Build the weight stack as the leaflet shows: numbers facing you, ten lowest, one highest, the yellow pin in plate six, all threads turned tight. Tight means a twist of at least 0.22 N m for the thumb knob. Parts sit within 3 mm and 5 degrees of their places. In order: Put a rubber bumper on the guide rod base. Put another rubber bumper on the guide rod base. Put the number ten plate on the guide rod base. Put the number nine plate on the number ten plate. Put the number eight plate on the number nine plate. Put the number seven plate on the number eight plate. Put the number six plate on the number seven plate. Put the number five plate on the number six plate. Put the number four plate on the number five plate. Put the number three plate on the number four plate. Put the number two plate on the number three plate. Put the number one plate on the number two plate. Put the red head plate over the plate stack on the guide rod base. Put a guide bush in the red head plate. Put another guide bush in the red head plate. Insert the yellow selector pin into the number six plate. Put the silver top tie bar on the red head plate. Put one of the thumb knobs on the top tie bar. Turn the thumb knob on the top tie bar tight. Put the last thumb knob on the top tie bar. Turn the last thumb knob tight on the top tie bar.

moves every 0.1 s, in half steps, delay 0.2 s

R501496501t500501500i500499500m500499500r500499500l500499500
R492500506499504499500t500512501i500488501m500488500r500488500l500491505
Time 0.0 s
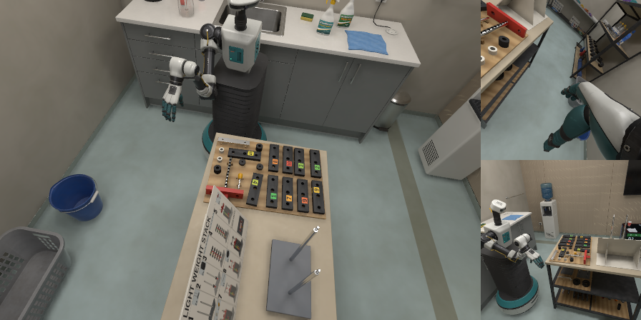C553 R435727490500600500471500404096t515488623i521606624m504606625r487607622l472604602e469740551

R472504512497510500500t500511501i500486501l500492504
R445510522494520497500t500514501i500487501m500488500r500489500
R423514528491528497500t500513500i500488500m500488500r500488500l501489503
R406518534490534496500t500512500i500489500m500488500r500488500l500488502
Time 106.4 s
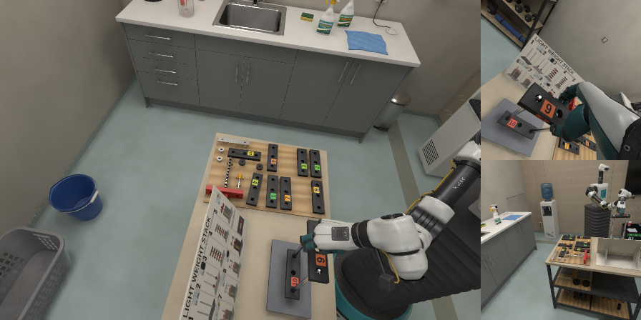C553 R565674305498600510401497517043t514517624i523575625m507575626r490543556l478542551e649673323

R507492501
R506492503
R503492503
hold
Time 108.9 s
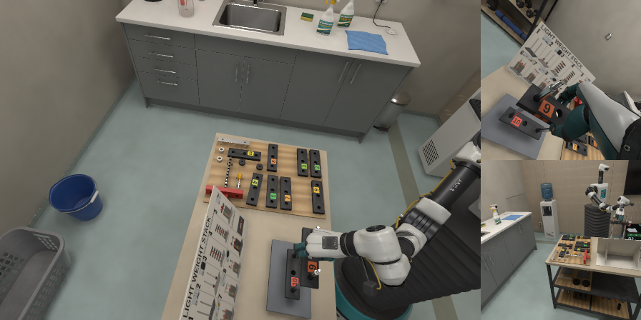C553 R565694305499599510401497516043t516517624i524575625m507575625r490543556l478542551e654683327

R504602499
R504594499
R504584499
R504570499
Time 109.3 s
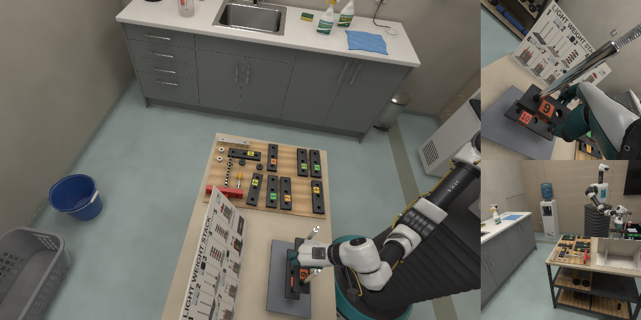C553 R565717305498600510401497516043t516517624i524575625m507575625r490543556l478542551e660691332

R503558500
R503542500
R504530499
R504516499
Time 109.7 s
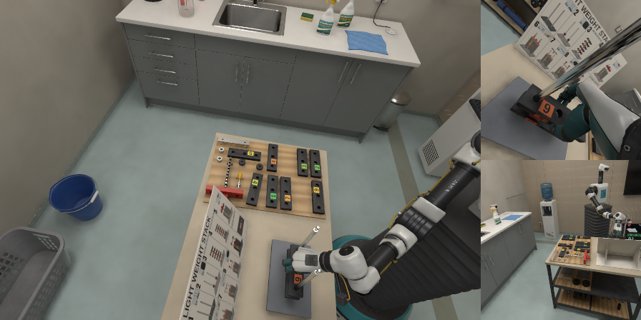C553 R565734305498600510401497516043t516517624i524575625m507575625r490543556l478542551e662694334

R504510499
R503502500
hold
hold
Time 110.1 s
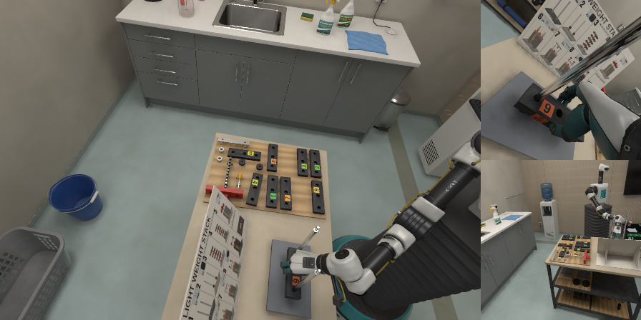C553 R565741305498600509401496516043t516517624i524575625m507575625r490543556l478542551e662695335

R503498500t501524495i498487497m499488496
Rt500508499i499496499m500496499
Rt500499500i500501500m500501500
R503498500t500497500i501503500m500503500
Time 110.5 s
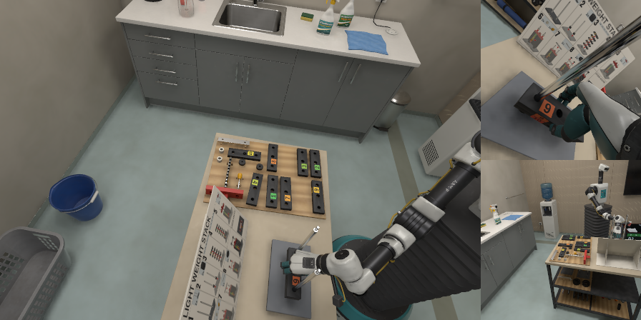C553 R565741305497600509401496516043t516517624i524575625m507575625r490543556l478542551e662695335

Rt500496500i500505500m500505500
Rt500492500i500510500m500510500r500498503l500499504
Rt500494500i500507500m500507500r500499503l500499503
Rt500497500i500503500m500503500r500498507l501498506
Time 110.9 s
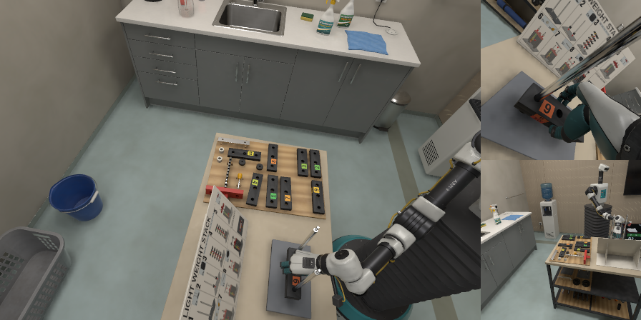C553 R565741305498600509401496516050t516513624i524578625m507578625r490543556l478542551e662695335

R504494499t500501500r500500504l501500503
R504478499r500500502l500500503
R506458494t500503500r500499504l500499503
R518444487498502493500t500501500r500500502l500500502
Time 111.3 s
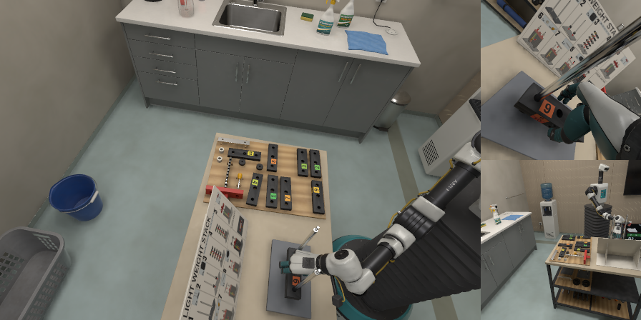C553 R565741305498600509401497516062t515508624i524584625m507585625r490541562l478540557e661695335

R535444481500504483500r500500502l501500501
R551458482500506472500r500500501l501500501
R564474489500508466500
R572488509497508463500
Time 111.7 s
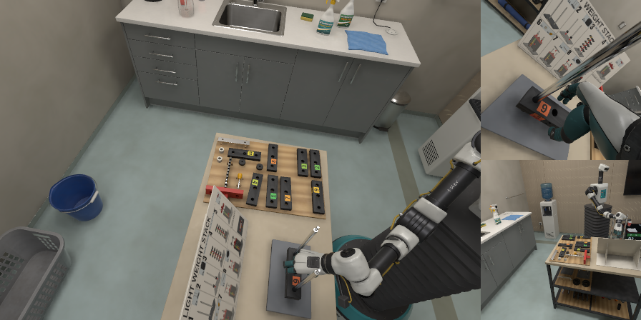C553 R569732303503600509402502518060t516510624i524584625m507584625r490541565l478540559e662693333

R575496532497508463500
R569504564497506472500
R556508588498504482500
R535512604498502490500
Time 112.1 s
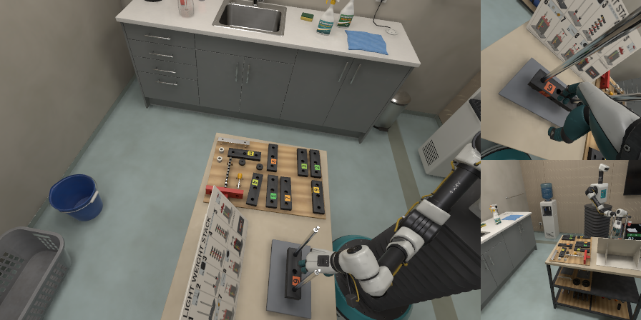C553 R583729304527596506406526523060t516510624i524584625m507584625r490541566l479539560e663693331

R516510610
R496510613500500500500
R484510613503498503500
R477510609503498506500
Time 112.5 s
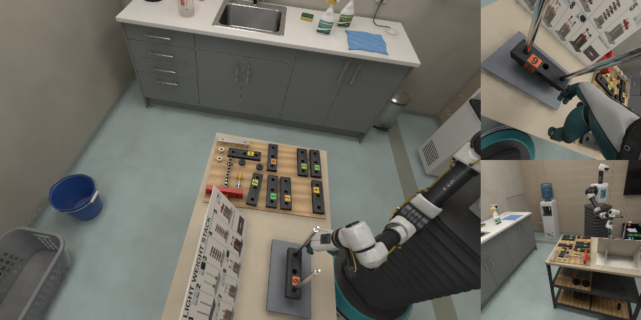C553 R591732324535593503409534524060t516510624i524584625m507584625r490541566l479539560e667703345

R473508608503498506500
R470506605502498507500
R466506607502496507500
R466506607502496507500
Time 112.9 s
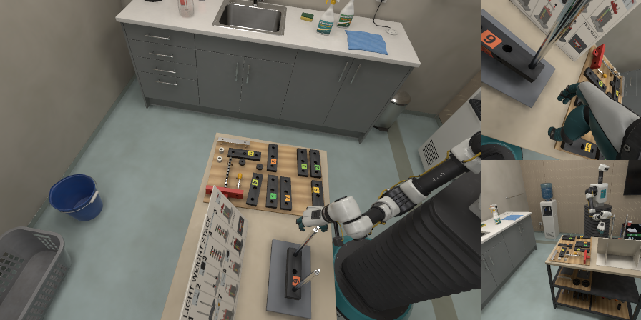C553 R587734347533594505408531523060t516510624i524584625m507584625r490541566l479539560e665707365

R465504605503496508500
R466504604503496508500
R466504607503496508500
R466504604502496510500
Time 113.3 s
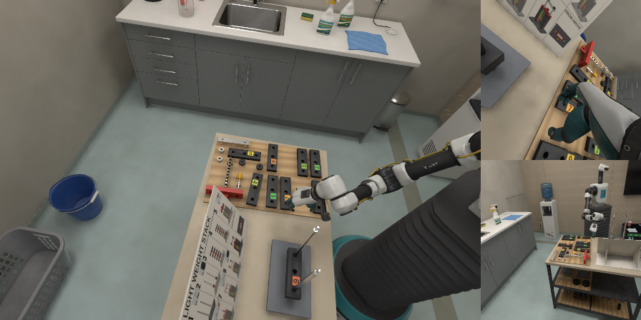C553 R579736369528596507406526521060t516510624i524584625m507584625r490541566l479539560e662704388

R465504605502496510500
R466502607500496508500
R467502605500498508500
R469502606500498511500
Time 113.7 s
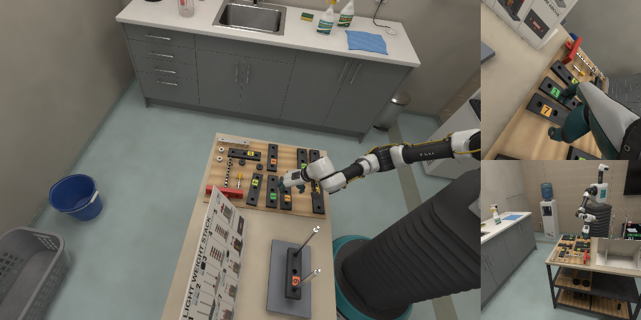C553 R571738391522597509404520518060t516510624i524584625m507584625r490541566l479539560e660696408

R470502605500496511500
R473502608500496511500
R476504608500496511500
R479508608499496513500
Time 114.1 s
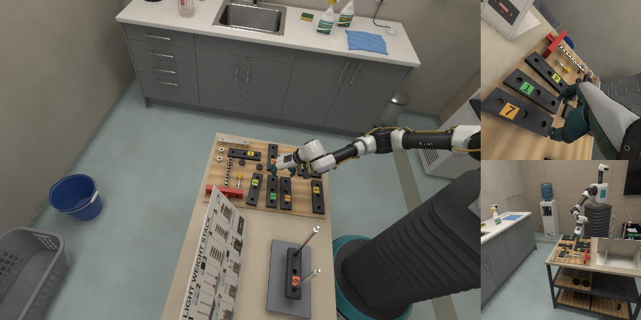C553 R564739413516598510402514516060t516510624i524584625m507584625r490541566l479539560e660685423

R484510602500498514500
R491514589500498514500
R497518575500498511500
R503518551500498508500
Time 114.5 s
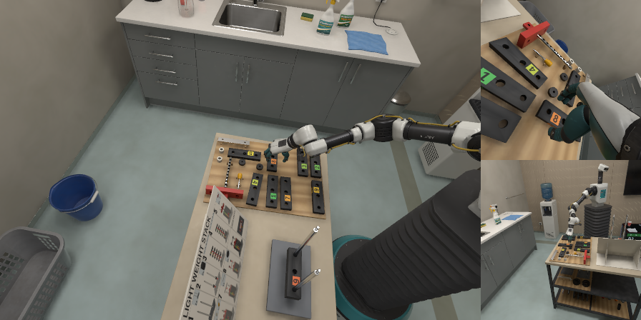C553 R559741435508599509401506513060t516510624i524584625m507584625r490541566l479539560e660677431

R506514531500500506500
R506508514
hold
hold
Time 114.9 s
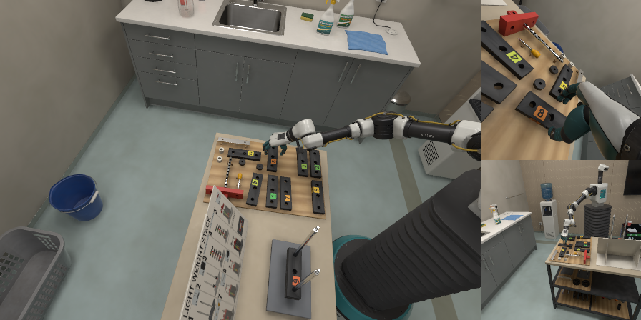C553 R559746447502600509401500512060t516510624i524584625m507584625r490541566l479539560e660675432

hold
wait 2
R501496496
R500496494
hold
